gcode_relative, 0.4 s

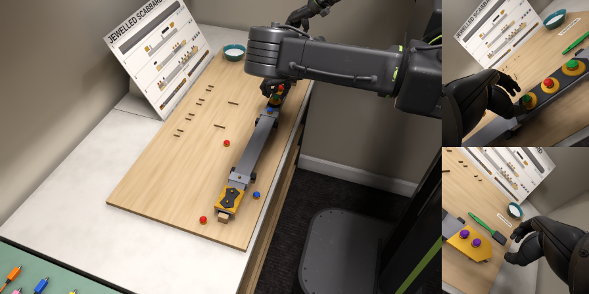R 431 -386 125, 0 0 -100, 100 1 0, 28, tips 12 19 104, 20 59 105, 6 60 105, -9 34 55, -18 33 50. L 420 -94 85, 4 -4 -100, -100 1 -4, 27, tips 13 -19 104, 20 -60 105, 5 -59 105, -9 -34 50, -19 -34 46. Base. Camera 237 763 744, 28 -64 -71, -93 -37 -3

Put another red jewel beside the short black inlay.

T1 G91 G1 X0.0 Y0.1 Z0.1 A0.0 B0.0 C0.0 S28.5
T2 G91 G1 X9.1 Y86.1 Z3.9 A0.4 B0.5 C-5.4 S27.8
T2 M100 (ring) 0.1 0.0 1.0
T2 M100 (little) 0.4 0.4 1.1
